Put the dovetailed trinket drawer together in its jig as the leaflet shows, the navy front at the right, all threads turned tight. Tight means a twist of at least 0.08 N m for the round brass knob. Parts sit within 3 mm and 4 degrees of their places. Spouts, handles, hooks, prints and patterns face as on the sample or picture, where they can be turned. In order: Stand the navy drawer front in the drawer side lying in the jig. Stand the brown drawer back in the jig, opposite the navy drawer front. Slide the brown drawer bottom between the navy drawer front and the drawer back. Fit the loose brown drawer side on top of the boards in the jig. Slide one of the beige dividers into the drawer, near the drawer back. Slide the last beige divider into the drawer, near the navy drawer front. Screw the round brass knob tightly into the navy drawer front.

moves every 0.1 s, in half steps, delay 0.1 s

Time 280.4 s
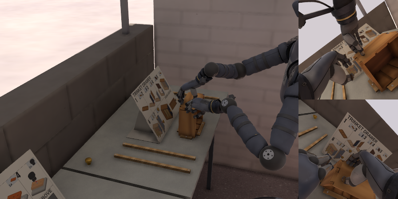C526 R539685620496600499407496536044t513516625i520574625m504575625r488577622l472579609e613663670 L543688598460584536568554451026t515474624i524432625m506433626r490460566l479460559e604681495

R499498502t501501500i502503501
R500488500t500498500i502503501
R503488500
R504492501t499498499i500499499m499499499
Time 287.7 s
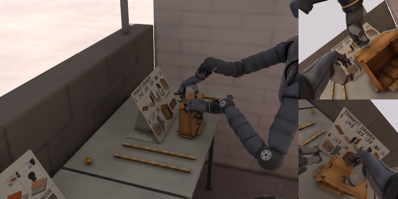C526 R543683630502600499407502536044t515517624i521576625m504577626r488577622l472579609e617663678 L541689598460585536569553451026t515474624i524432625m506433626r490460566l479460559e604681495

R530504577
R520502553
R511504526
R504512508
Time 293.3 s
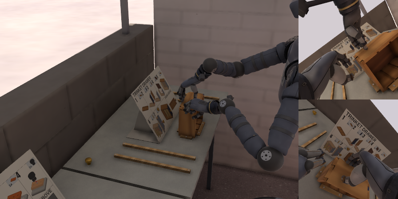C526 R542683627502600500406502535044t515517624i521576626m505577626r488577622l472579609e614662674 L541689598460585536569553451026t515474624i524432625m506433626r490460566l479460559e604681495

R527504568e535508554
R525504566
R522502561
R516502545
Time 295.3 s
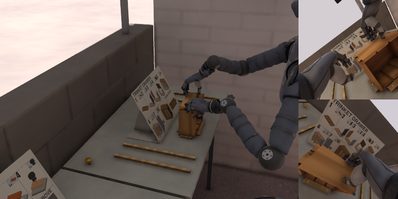C526 R548686644499600500406499535044t509517624i520576625m504576625r488577622l472579609e626666689 L543689599460584535569553451026t515474624i524432625m506433626r490460566l479460559e604681495

R501508496t511502501
R501494498t509501501i502501501m500501500
R498482493t502500501e488484499
R488484469t497499500
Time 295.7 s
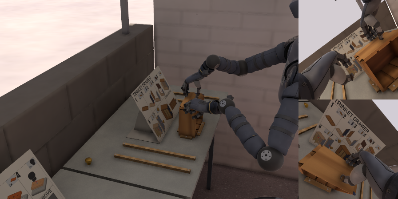C526 R548685643501600499406502535043t520518625i522577626m504577625r488577622l472579609e625665688 L541689598460585535569553451026t515474624i524432625m506433626r490460566l479460559e604681495

R480496443t495499500i499499500
R475502429t496499499m500499500
R475506434
R486512459i499500499
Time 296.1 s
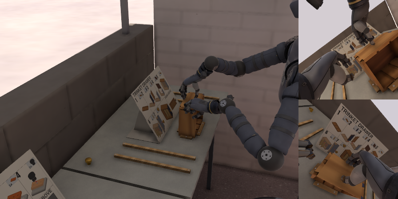C526 R543683631502600499406502535044t515517625i522576626m504576625r488577622l472579609e618663680 L542689598460585535569553451026t515474624i524432625m506433626r490460566l479460559e604681495

R497516488
R502518501
R502524504
R502544504i500500501
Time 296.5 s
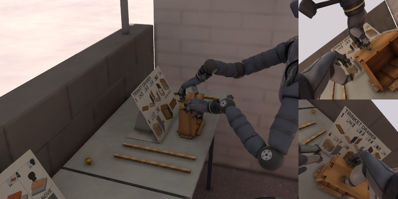C526 R542685627500600499406500535044t515517624i521576625m504576625r488577622l472579609e616664676 L542689598460584535569553451026t515474624i524432625m506433626r490460566l479460559e604681495

R502564504t500501500
R504568505
R502568504m500501501
R498568503t500502501i500501501m499501501
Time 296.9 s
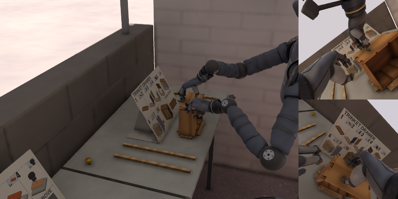C526 R542685627497600498406498535044t515516624i521576625m504576625r488577622l472579609e617665676 L543688598460584536568554451026t515474624i524432625m506433626r490460566l479460559e604681495

R497568500
R498568496
R498568493t501503501e506514495
R496568492i501502502m501502502
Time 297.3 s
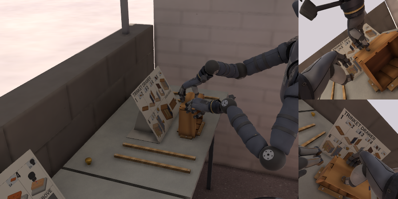C526 R542685627497600499406497535044t513516624i520575625m503575624r488577622l472579609e617665675 L543688598460584536568554451026t515474624i524432625m506433626r490460566l479460559e604681495

R496564492t503504501i502503502m501503502
R499540494
R500514497
R498498499t503503500i503503501
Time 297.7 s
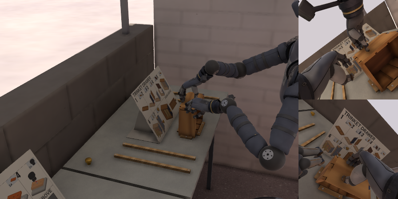C526 R542685626498600500407498536042t515519625i520575625m504576625r488577622l472579609e616664675 L543689599460584535569553451026t515474624i524432625m506433626r490460566l479460559e604681495

R498488499t500499499
R501486498t499498499
Ri499499499m500499499
hold
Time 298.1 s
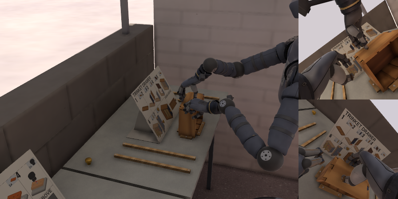C526 R541683626501600500406501535045t515519624i523578626m504578626r488577622l472579609e615663674 L541689598460585535569553451026t515474624i524432625m506433626r490460566l479460559e604681495

hold
R499502502m500499500
hold
hold
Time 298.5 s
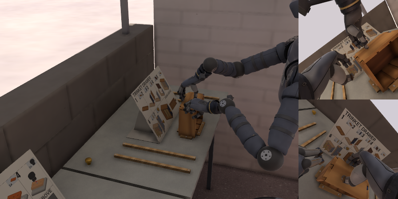C526 R541683626502600499406502535044t515518624i521577625m504576625r488577622l472579609e615662674 L541689598460585535569553451026t515474624i524432625m506433626r490460566l479460559e604681495

R502502501
hold
hold
hold
hold
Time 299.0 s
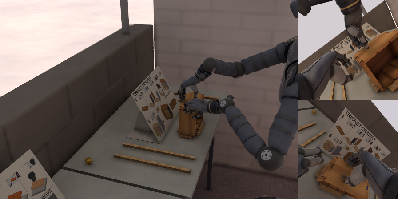C526 R542683626502600499406502535044t515518624i521577625m504576626r488577622l472579609e615662675 L542689598460585535569553451026t515474624i524432625m506433626r490460566l479460559e604681495

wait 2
R514502535
R526504572
R531504586e544506568
R530504580e543502562
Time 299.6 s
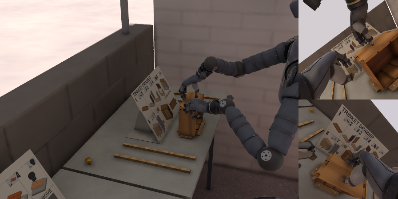C526 R545683636501600499406502535044t515518624i521577625m504576626r488577622l472579609e621664685 L541689598460585536569553451026t515474624i524432625m506433626r490460566l479460559e604681495

R522502554
R511502526
R503510510
R500520503
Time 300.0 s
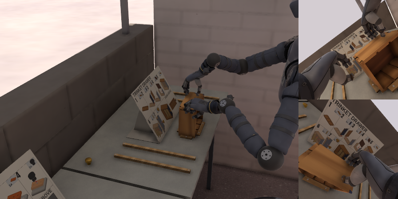C526 R549684646501600499406502535044t515518624i521577625m504576626r488577622l472579609e626664691 L542689599460585535569553451026t515474624i524432625m506433626r490460566l479460559e604681495

R502520501
R503522500m500501500
R501532498
R498540499
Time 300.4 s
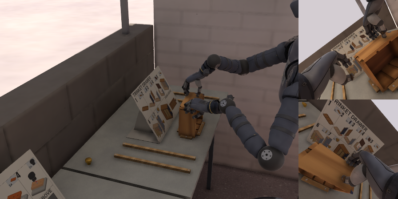C526 R549686647500600499406500535043t515518624i521577625m504576625r488577622l472579609e628666691 L542689598460584535569553451026t515474624i524432625m506433626r490460566l479460559e604681495

R500542500t500499501i500499501
R500542497
R498542493
R497542488
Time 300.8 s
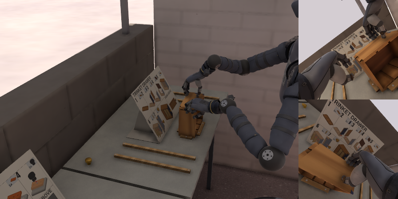C526 R549686647499600499406499535043t514518624i520576625m504576625r488577622l472579609e628666691 L543689598460584536569554451026t515474624i524432625m506433626r490460566l479460559e604681495

R495544484i502501501
R494544481t503500501
R496544479t506500501
R496540479t509500501
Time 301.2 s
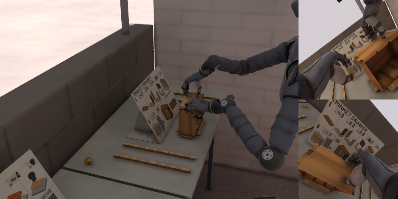C526 R548686645499600499407499535044t509517624i520575625m504576625r488577622l472579609e626666689 L543689598460584535569553451026t515474624i524432625m506433626r490460566l479460559e604681495

R500526487t511501501i503502501
R501510496499500494500t512501501
R501496498t509501500
R498484493t503501500
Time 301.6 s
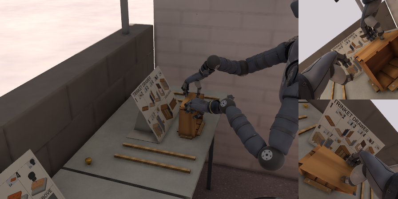C526 R548685644500600499407501535044t518517625i522576626m504576625r488577622l472579609e625666688 L542689598460585535569553451026t515474624i524432625m506433626r490460566l479460559e604681495

R488486469t497500500e476486479
R480496443t495500500i499499499e466488459
R475502429i498499499e462492447
R476504432
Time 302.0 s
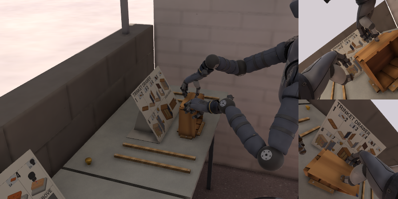C526 R546683637501600499406502535044t517518625i523577626m504576625r488577622l472579609e620664684 L542689598460585535569553451026t515474624i524432625m506433626r490460566l479460559e604681495

R486512459
R496516489
R500518503
R502526504
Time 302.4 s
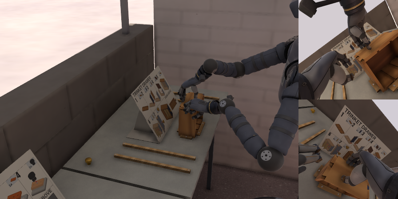C526 R542685628501600499406501535043t516518625i521576625m504576625r488577622l472579609e616664676 L542689598460585536569553451026t515474624i524432625m506433626r490460566l479460559e604681495

R502546504
R502566504
R502570504t499500500
hold
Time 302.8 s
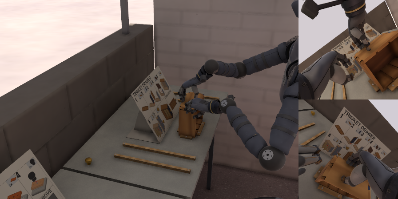C526 R542685627498600498406498535044t515517624i521575624m504576624r488577622l472579609e617665676 L543688598460584536569554451026t515474624i524432625m506433626r490460566l479460559e604681495

R499570504
R498568499i501502502m500501502
R498568496
R498568493t500502500i501503502
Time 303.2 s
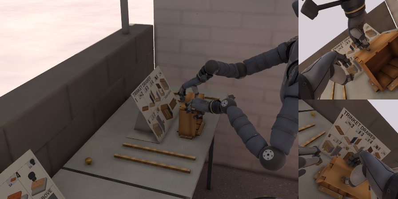C526 R542685627497600498407498536044t515516624i520574624m504575624r488577622l472579609e617665676 L543689598460584536569554451026t515474624i524432625m506433626r490460566l479460559e604681495

R497570490t500503501i501504502m501503502
R496564489
R499540492i502505502 L487506498
R500514497t503503501i503505502
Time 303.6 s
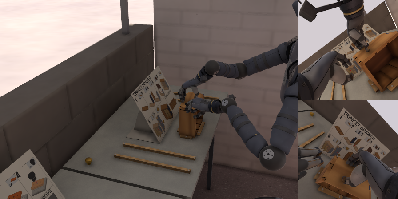C526 R542685626497600499407497536043t512517624i520575625m504576625r488577622l472579609e616665675 L543688599460584536568554451026t515474624i524432625m506433626r490460566l479460559e604681495

R498498499
R498488499t501499500i503504501m500502501 L494502501
R502488501m499500500
Rt500498499i499499499m500499499
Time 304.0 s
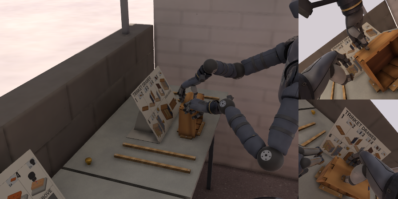C526 R541684626501600499407501536044t515519625i523579627m505578626r488577622l472579609e615664674 L541689598460585535569553451026t515474624i524432625m506433626r490460566l479460559e604681495

Ri498497499m500498499
Ri498497499
hold
hold
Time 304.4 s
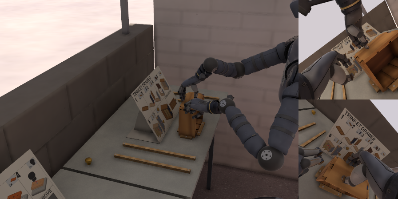C526 R542683626501600499406502535044t515517624i521577626m504576626r488577622l472579609e615663674 L542689598460585535569553451026t515474624i524432625m506433626r490460566l479460559e604681495

L502500501
hold
hold
R500500500
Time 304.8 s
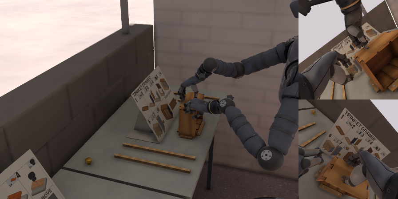C526 R542683626501600499406502535044t515517624i521576626m504576626r488577622l472579609e615663674 L542689598460585535569553451026t515474624i524432625m506433626r490460566l479460559e604681495

Re498494506
hold
hold
R514502535
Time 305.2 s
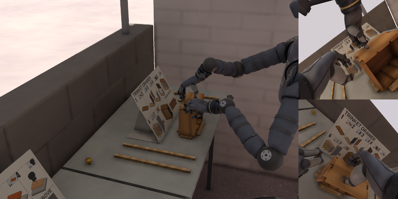C526 R542683626501600499406502535044t515517624i521576626m504576626r488577622l472579609e615662675 L542689598460585535569553451026t515474624i524432625m506433626r490460566l479460559e604681495

R526504569
R532506584
R530504580
R521502556
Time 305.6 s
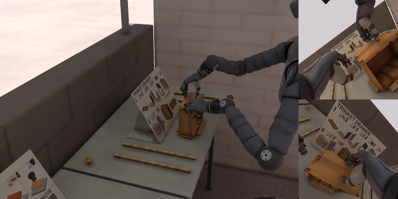C526 R547684641501600499406501535044t515517624i521576626m504576626r488577622l472579609e621664684 L542689599460585536569553451026t515474624i524432625m506433626r490460566l479460559e604681495

R511504528
R504512508
R502518501
R500518500
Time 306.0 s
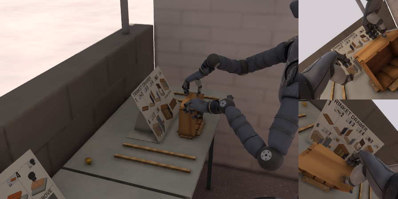C526 R549685647501600499406501535044t515517624i521576626m504576626r488577622l472579609e627665690 L542689598460585536569553451026t515474624i524432625m506433626r490460566l479460559e604681495

R502524501
R501532498
R501540498
R501542498i501501500
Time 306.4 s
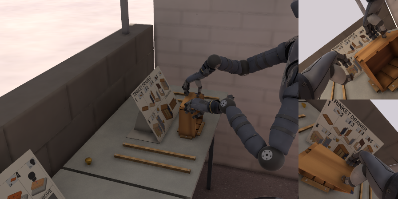C526 R549686647499600499407499536044t515517624i520576625m504576625r488577622l472579609e628666691 L542689598460584536569553451026t515474624i524432625m506433626r490460566l479460559e604681495

R500542497t500501501m500501500
R498542493
R495542486e500506493
R495542484i502500501
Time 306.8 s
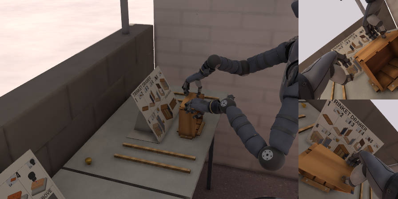C526 R549686646499600499407500536044t513517624i520576625m504576625r488577622l472579609e627666690 L543689598460584536569553451026t515474624i524432625m506433626r490460566l479460559e604681495

R494542481t503501501
R494542481t506501501
R494540481t509501501i502501501
R497526488t511501501i502501501
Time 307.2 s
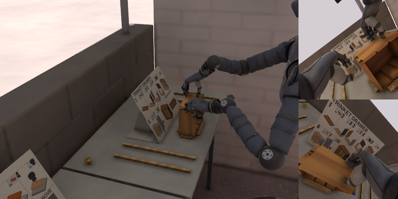C526 R548686644499600499407500536044t508517624i521575625m504576625r488577622l472579609e626665688 L543689599460584535569553451026t515474624i524432625m506433626r490460566l479460559e604681495

R501508496t513502501
R501494498t510502501i502501501
R498484493t503501500
R488486466t497499500
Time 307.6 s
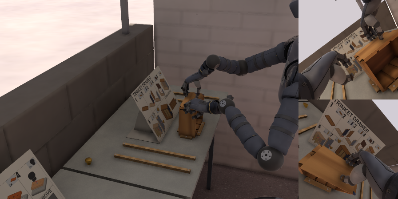C526 R548685644501600499406502535043t520518625i523577626m504577625r488577622l472579609e625665689 L541689598460585535569553451026t515474624i524432625m506433626r490460566l479460559e604681495

R480496437t495499499i499499499
R473502425i498499499
R472504427
R482510457
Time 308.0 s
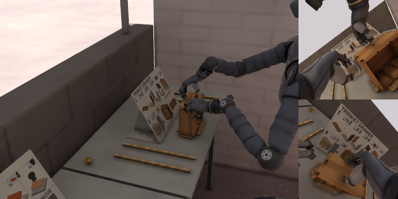C526 R542684628502600499406502535044t516518624i521576625m504577625r488577622l472579609e616664676 L541689598460585535569553451026t515474624i524432625m506433626r490460566l479460559e604681495

R497516488
R503518502e504504505
R503526502
R500546503m500499500
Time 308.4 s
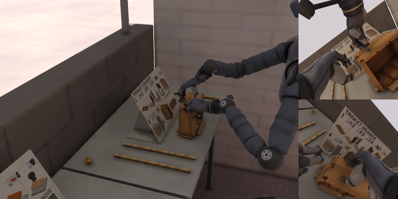C526 R542685627500600499406500535044t516518624i521576625m504577625r488577622l472579609e616664675 L542689598460585535569553451026t515474624i524432625m506433626r490460566l479460559e604681495

R500566503
R503568502
Rt500502501
R500568503i500501502
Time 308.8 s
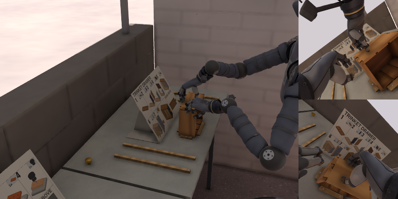C526 R542685626497600498406497535045t515516624i521576624m504576624r488577622l472579609e617665675 L543688598460584536568554451026t515474624i524432625m506433626r490460566l479460559e604681495

R498568499m500500502
R498568496m500501502
R498570493t500503501i501503502
R496570492t501503501m500502502
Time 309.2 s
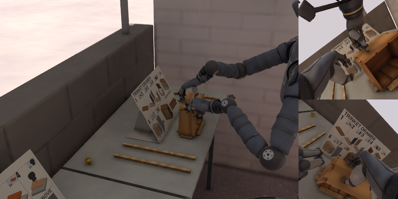C526 R541685626496600499407497536044t513516624i520574625m504575625r488577622l472579609e616665674 L543688599460584536568554451026t515474624i524432625m506433626r490460566l479460559e604681495

R497566490t502504501
R499542494i502504502m501503502
R500514497t503504500i503505502 L487506498
R498500496
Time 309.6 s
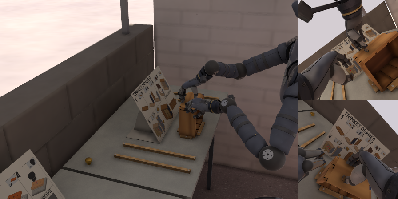C526 R541685626498600500407498536042t514519625i520575626m504576626r488577622l472579609e616664674 L543689599460584535569553451026t515474624i524432625m506433626r490460566l479460559e604681495

R500490497t501499500 L496502499
R502488501t500498499i502502500
Ri500499499m500499499
Ri499498499
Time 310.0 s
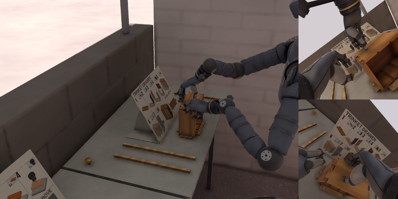C526 R541683625501600499406501535045t516518624i523578627m505577626r488577622l472579609e614663673 L542689598460585535569553451026t515474624i524432625m506433626r490460566l479460559e604681495

Ri498498499
hold
hold
hold
